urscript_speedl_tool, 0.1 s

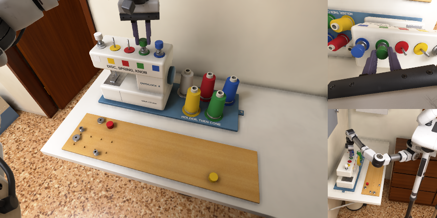R -71 308 557, 0 100 0, -100 0 -4, 25. Base. Camera 588, -1 76 65, 100 1 0

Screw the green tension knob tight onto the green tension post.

speedl(in_tool([0.000, -0.001, -0.005, 0.00, 0.00, 1.10]), a=5)
rq_move(173)
set_base([0.000, 0.000, 0.00])
